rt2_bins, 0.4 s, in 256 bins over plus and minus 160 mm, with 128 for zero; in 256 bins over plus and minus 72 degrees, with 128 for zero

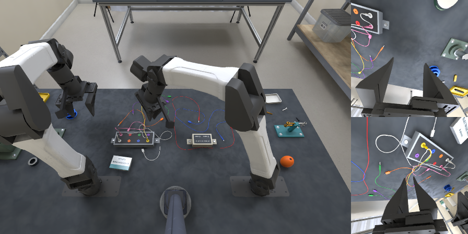R 301 95 83, 9 35 -93, -64 74 22, 19. L 298 361 114, 0 -5 -100, -4 100 -5, 75. Head 0 54. Camera -87 0 635, 58 0 -81, 0 -100 0

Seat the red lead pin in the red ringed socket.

0 155 55 124 110 156 85 191 128 128 128 128 128 128 0 128 128
